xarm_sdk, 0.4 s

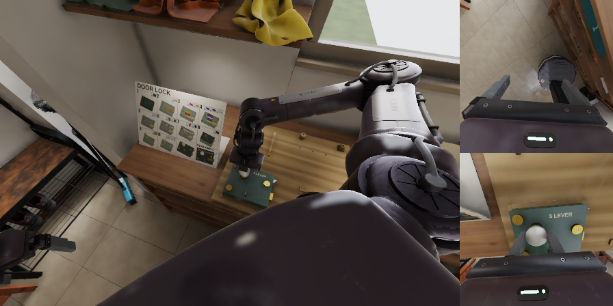R 365 -249 100, 0 0 -100, -76 -65 0, 43. L 333 310 264, 0 0 -100, 0 -100 0, 110. Base. Head -30 56. Camera 117 -36 697, 49 -28 -83, -50 -86 0
right.set_servo_cartesian([365.1, -249.2, 99.6, -179.9, -0.3, -49.8])
right.set_gripper_position(330)
left.set_servo_cartesian([333.2, 310.3, 264.5, 179.9, 0.1, 0.0])
left.set_gripper_position(850)
base.move(0.0, 0.0, 0.0)
head.move(-30.2, 55.5)

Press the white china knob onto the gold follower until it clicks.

right.set_servo_cartesian([365.3, -248.8, 101.9, -180.0, -0.3, -49.8])
right.set_gripper_position(446)
left.set_servo_cartesian([332.9, 310.6, 264.1, 179.9, 0.1, 0.0])
base.move(0.1, 0.0, 0.0)
head.move(-30.1, 55.5)
